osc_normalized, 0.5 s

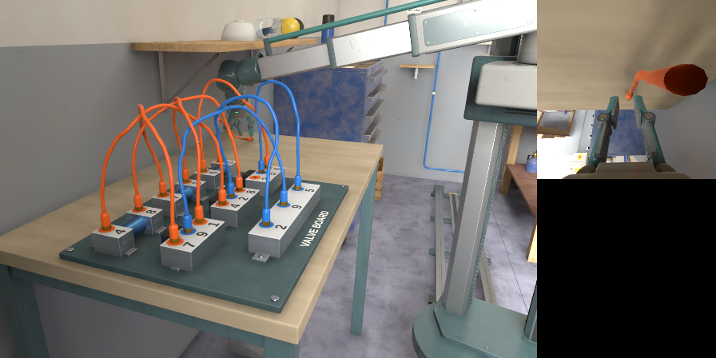R 175 -793 51, -54 -19 -82, 33 -94 0, 24. Base. Camera 1192 42 355, -76 -55 -34, -59 81 0

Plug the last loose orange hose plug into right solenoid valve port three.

[-0.207, -0.107, -0.153, 0.000, 0.000, -0.096, 0.49, 0.000, 0.000, 0.000]
